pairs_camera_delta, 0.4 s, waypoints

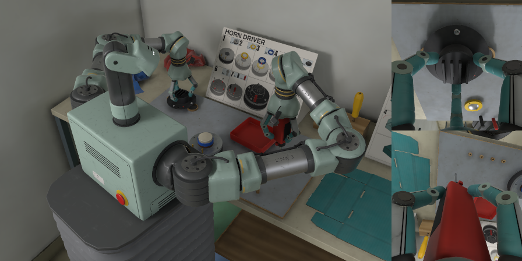R 260 11 1414, 4 77 64, -57 -51 65, 41, tips 0 -28 144, 26 13 145, -25 13 145. L -60 -153 1928, 5 76 64, 99 2 -10, 59, tips 0 36 146, 33 -19 146, -33 -20 146. Base. Camera 1986, -5 -76 -64

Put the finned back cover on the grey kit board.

R: position x=+0 y=-1 z=-1 rotation rx=+0.1 ry=+0.0 rz=+0.0 grip=-15 thumb thumb_x=+0 thumb_y=+24 thumb_z=-11 index index_x=-33 index_y=-18 index_z=-21 middle middle_x=+34 middle_y=-17 middle_z=-21 | L: position x=+1 y=+9 z=+7 rotation rx=+0.3 ry=+0.0 rz=-0.1 grip=-15 thumb thumb_x=+0 thumb_y=-15 thumb_z=-5 index index_x=-21 index_y=+11 index_z=-8 middle middle_x=+20 middle_y=+11 middle_z=-8 | base forward=+0 left=+0 turn_left=+0.0
